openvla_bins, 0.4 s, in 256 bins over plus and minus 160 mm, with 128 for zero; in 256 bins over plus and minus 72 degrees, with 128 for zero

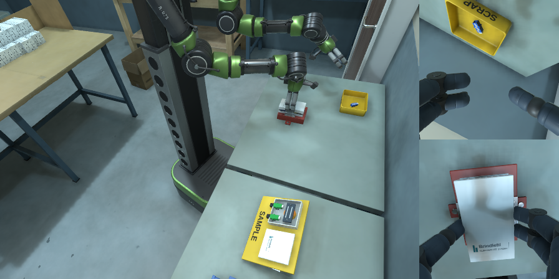R 359 -153 1050, 12 69 71, -43 68 -59, 51, tips 0 -35 145, 12 33 146, -12 33 146. L 584 -325 1060, 68 72 13, 30 -43 85, 40, tips 0 29 129, 12 -28 131, -12 -28 130. Base. Camera 781, -11 -66 -74

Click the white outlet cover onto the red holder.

128 128 128 128 128 128 74 128 128 128 128 128 128 128 128 128 128 129 128 128 128 128 81 128 128 128 128 128 128 128 128 128 128 128 128
